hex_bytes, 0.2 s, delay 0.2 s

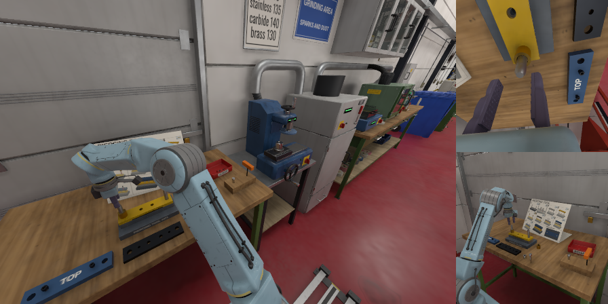R -414 438 406, 0 100 1, 55 1 -83, 40. Base. Camera 585, 0 48 88, 100 0 0

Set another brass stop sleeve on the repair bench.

8047F78ED8008008007C2800800800
